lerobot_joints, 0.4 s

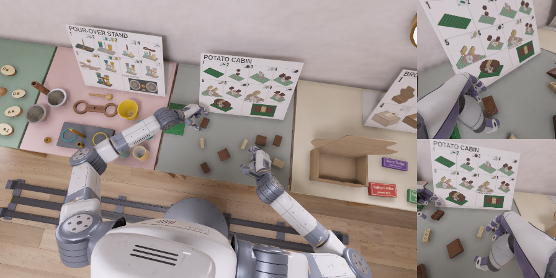R joints -5 60 -30 138 12 -60 91, 403 -199 935, 15 44 -89, 95 -32 0, 40, tips 15 9 124, 15 84 125, 6 44 74, -10 40 66, -22 39 59. L joints 40 30 -63 87 51 -38 42, 565 15 859, -14 -50 -85, -96 27 0, 45, tips 15 -5 124, 15 -88 125, 7 -43 74, -10 -40 66, -21 -39 59. Torso joints 783. Base. Camera 198 -68 1904, 26 4 -96, 15 -99 0
{"right_j1.pos": -4.7, "right_j2.pos": 60.2, "right_j3.pos": -29.9, "right_j4.pos": 138.1, "right_j5.pos": 12.3, "right_j6.pos": -59.7, "right_j7.pos": 91.1, "right_grip.pos": 42, "right_thumb_x.pos": 15.4, "right_thumb_y.pos": 8.9, "right_thumb_z.pos": 124.0, "right_index_x.pos": 14.8, "right_index_y.pos": 84.4, "right_index_z.pos": 125.1, "right_middle_x.pos": 6.2, "right_middle_y.pos": 43.6, "right_middle_z.pos": 74.3, "right_ring_x.pos": -10.2, "right_ring_y.pos": 40.2, "right_ring_z.pos": 66.2, "right_little_x.pos": -21.6, "right_little_y.pos": 39.5, "right_little_z.pos": 59.0, "left_j1.pos": 40.3, "left_j2.pos": 30.3, "left_j3.pos": -63.3, "left_j4.pos": 87.0, "left_j5.pos": 51.4, "left_j6.pos": -37.9, "left_j7.pos": 42.3, "left_grip.pos": 47, "left_thumb_x.pos": 14.8, "left_thumb_y.pos": -5.2, "left_thumb_z.pos": 124.2, "left_index_x.pos": 15.0, "left_index_y.pos": -87.9, "left_index_z.pos": 125.1, "left_middle_x.pos": 6.5, "left_middle_y.pos": -43.4, "left_middle_z.pos": 73.9, "left_ring_x.pos": -9.8, "left_ring_y.pos": -40.0, "left_ring_z.pos": 66.0, "left_little_x.pos": -21.0, "left_little_y.pos": -39.3, "left_little_z.pos": 59.5, "t1.pos": 783.2, "forward.pos": 0.0, "left.pos": 0.0, "turn_left.pos": 0.0}

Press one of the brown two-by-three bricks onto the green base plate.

{"right_j1.pos": -4.7, "right_j2.pos": 60.2, "right_j3.pos": -29.9, "right_j4.pos": 138.0, "right_j5.pos": 12.4, "right_j6.pos": -59.7, "right_j7.pos": 91.1, "right_grip.pos": 42, "right_thumb_x.pos": 15.3, "right_thumb_y.pos": 9.1, "right_thumb_z.pos": 124.0, "right_index_x.pos": 15.5, "right_index_y.pos": 84.6, "right_index_z.pos": 125.1, "right_middle_x.pos": 6.2, "right_middle_y.pos": 43.8, "right_middle_z.pos": 73.7, "right_ring_x.pos": -10.2, "right_ring_y.pos": 40.3, "right_ring_z.pos": 65.5, "right_little_x.pos": -21.0, "right_little_y.pos": 39.6, "right_little_z.pos": 58.6, "left_j1.pos": 40.2, "left_j2.pos": 28.3, "left_j3.pos": -64.1, "left_j4.pos": 82.2, "left_j5.pos": 53.0, "left_j6.pos": -35.3, "left_j7.pos": 39.2, "left_grip.pos": 40, "left_thumb_x.pos": 14.8, "left_thumb_y.pos": -10.2, "left_thumb_z.pos": 124.2, "left_index_x.pos": 14.9, "left_index_y.pos": -81.9, "left_index_z.pos": 125.1, "left_middle_x.pos": 6.5, "left_middle_y.pos": -43.8, "left_middle_z.pos": 73.4, "left_ring_x.pos": -9.8, "left_ring_y.pos": -39.9, "left_ring_z.pos": 66.0, "left_little_x.pos": -20.7, "left_little_y.pos": -39.3, "left_little_z.pos": 59.6, "t1.pos": 783.1, "forward.pos": 0.0, "left.pos": -0.1, "turn_left.pos": 0.0}
